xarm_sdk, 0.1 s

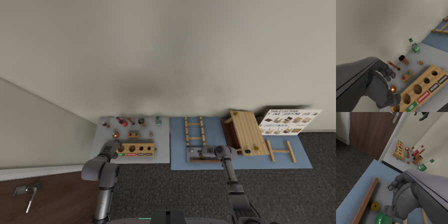R 255 -286 132, -4 -6 -100, 19 98 -7, 39, tips 15 19 124, 23 74 125, 5 73 125, -11 40 66, -27 38 59. L 270 306 351, -7 12 -99, -99 7 8, 42, tips 15 -19 124, 23 -75 126, 5 -75 125, -11 -40 66, -27 -37 59. Base. Head 0 67. Camera 218 0 1074, 39 0 -92, 0 -100 0
right.set_servo_cartesian([255.2, -285.9, 132.3, -176.1, -1.6, 169.0])
right.set_gripper_position(348)
right.move_thumb(14.8, 19.4, 124.5)
right.move_index(22.9, 73.9, 125.4)
right.move_middle(5.0, 73.5, 124.9)
right.move_ring(-11.3, 40.1, 66.2)
right.move_little(-27.1, 37.8, 59.3)
left.set_servo_cartesian([269.8, 305.7, 351.1, 175.5, 6.5, -94.7])
left.set_gripper_position(371)
left.move_thumb(15.3, -18.5, 124.2)
left.move_index(23.0, -75.4, 125.8)
left.move_middle(5.0, -75.4, 125.1)
left.move_ring(-11.3, -40.2, 65.9)
left.move_little(-27.0, -37.4, 59.2)
base.move(0.0, 0.0, 0.0)
head.move(0.0, 67.0)

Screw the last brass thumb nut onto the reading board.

right.set_servo_cartesian([249.2, -291.6, 110.2, -178.2, -0.9, 175.3])
right.set_gripper_position(347)
right.move_thumb(15.0, 19.6, 124.7)
right.move_index(22.7, 73.3, 125.6)
right.move_ring(-11.5, 40.2, 65.9)
right.move_little(-27.4, 37.8, 58.9)
left.set_servo_cartesian([270.0, 305.9, 351.2, 175.5, 6.5, -94.7])
left.set_gripper_position(370)
left.move_thumb(15.2, -18.7, 123.9)
left.move_index(23.0, -75.7, 125.9)
left.move_middle(5.0, -76.0, 125.7)
left.move_ring(-11.4, -40.2, 65.8)
left.move_little(-27.0, -37.4, 59.3)
base.move(0.0, -0.1, 0.0)
head.move(0.1, 67.0)
